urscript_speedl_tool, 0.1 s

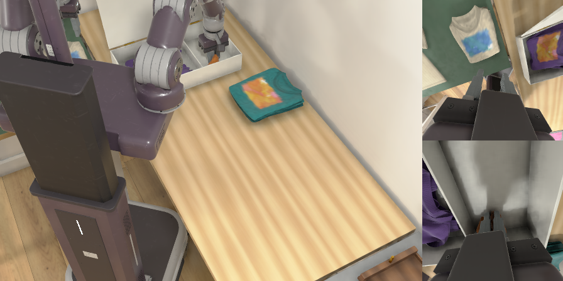R 7 1285 1408, 0 100 -1, 89 0 45, 9. L -458 1086 1334, 1 100 1, 100 -1 -9, 41. Base. Camera 1313, 0 78 63, 100 0 0

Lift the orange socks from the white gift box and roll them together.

speedl(in_tool([0.010, 0.001, -0.017, 0.00, 0.00, 0.00]), a=5) # right
rq_move(243) # right
speedl(in_tool([0.000, 0.000, 0.000, 0.00, 0.00, 0.00]), a=5) # left
rq_move(144) # left
set_base([0.000, 0.000, 0.00])
